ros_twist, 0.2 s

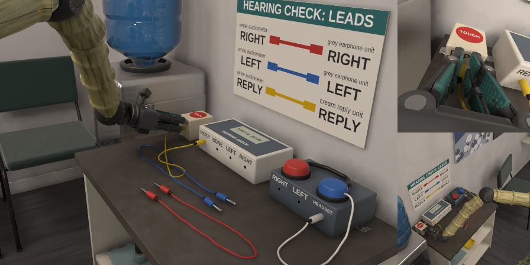R 1049 2 57, 86 -36 -35, -39 -92 -1, 13. Camera 113 -747 516, 76 53 -38, 58 -81 1

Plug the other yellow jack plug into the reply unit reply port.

twist: {linear: {x: 0.000, y: -0.001, z: 0.000}, angular: {x: 0.00, y: 0.00, z: 0.00}}
gripper: {position: 0.028}
